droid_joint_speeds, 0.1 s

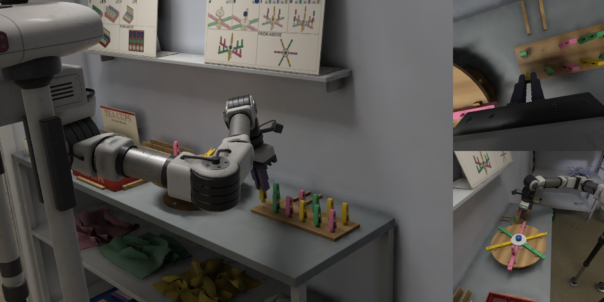R joints 79 81 -85 121 -105 88 43, 690 -135 75, 25 -1 -97, -4 -100 0, 11. Torso joints 609. Base. Camera -351 -1126 642, 65 70 -31, 71 -70 -7

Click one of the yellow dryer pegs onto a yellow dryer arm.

[-0.43, 0.20, 0.32, 0.05, 0.15, 0.31, 1.40, 1.00, -0.001, 0.000, 0.000, 0.00]
